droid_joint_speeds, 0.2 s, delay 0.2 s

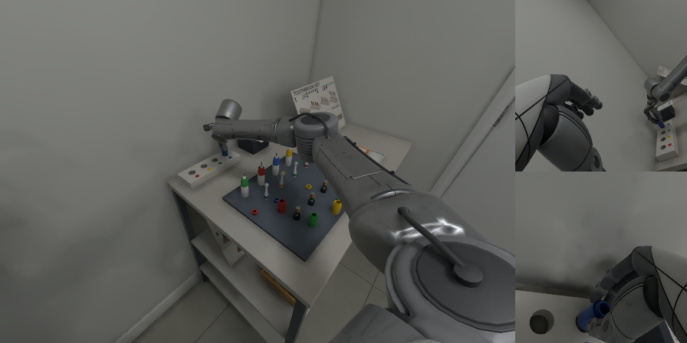R joints 76 46 -81 59 59 -50 55, 890 -346 78, 5 -4 -100, 98 -20 6, 19, tips 16 34 134, 26 67 135, 6 70 135, -11 47 60. L joints 42 31 24 133 80 -93 4, 561 225 369, 42 -51 -75, -44 61 -66, 104, tips 9 10 133, 25 -112 135, 6 -113 135, -11 -113 131. Torso joints 678. Base. Head -32 37. Camera 130 -46 550, 67 -42 -61, -53 -85 0

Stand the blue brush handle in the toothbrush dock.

[-0.03, -0.02, 0.00, -0.03, -0.02, 0.03, 0.01, 0.96, 0.000, 0.000, 0.000, 0.000, 0.000, 0.000, 0.000, 0.000, 0.000, 0.000, 0.000, 0.000, 0.00, 0.00, 0.00, 0.00, 0.00, 0.00, 0.00, 0.00, 0.000, 0.000, 0.000, 0.000, 0.000, 0.000, 0.000, 0.000, 0.000, 0.000, 0.000, 0.000, 0.000, 0.000, 0.000, 0.00, 0.00, 0.00]
